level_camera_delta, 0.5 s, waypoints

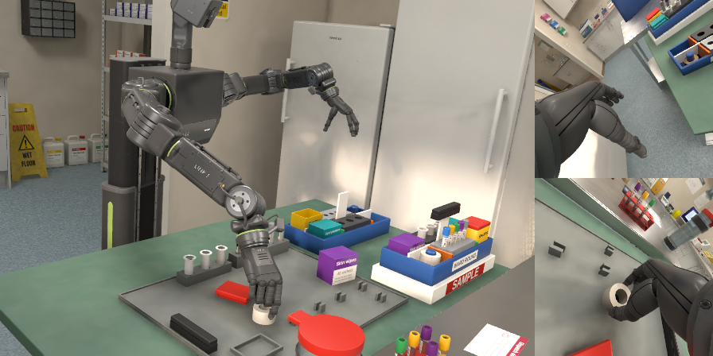R 43 519 956, 0 100 0, 45 0 -89, 24, tips 13 13 105, 12 62 105, 6 37 57, -8 34 52, -17 33 47. L 271 322 1839, 0 100 0, -90 0 44, 81, tips 13 10 103, 18 -89 104, 3 -90 105, -11 -90 102, -24 -88 86. Base. Camera 552, 2 27 96, 100 -9 0

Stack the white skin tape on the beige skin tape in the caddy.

R527452566500480500485t501513498i501487497m500500496r500500497l500500497 L500500500 B500500500
